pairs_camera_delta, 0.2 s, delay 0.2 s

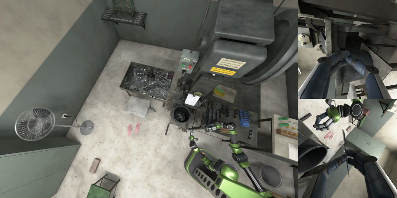R 720 358 1219, -85 39 34, -20 37 -91, 0, tips 0 -8 143, 12 4 146, -12 4 145. L 628 457 1453, 22 -85 49, 5 51 86, 0, tips 0 4 144, 12 -4 146, -12 -5 146. Base. Camera 2167, -9 -33 -94

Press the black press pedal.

R: position x=-14 y=+0 z=+0 rotation rx=-1.7 ry=-2.4 rz=+2.6 thumb thumb_x=+0 thumb_y=+22 thumb_z=-12 index index_x=+0 index_y=-22 index_z=-13 middle middle_x=+0 middle_y=-20 middle_z=-12 | L: position x=+14 y=+70 z=+121 rotation rx=-18.1 ry=-3.2 rz=-1.1 thumb thumb_x=+0 thumb_y=-1 thumb_z=+0 index index_x=+0 index_y=+1 index_z=+0 middle middle_x=+0 middle_y=+1 middle_z=+0 | base forward=+0 left=+0 turn_left=+0.0
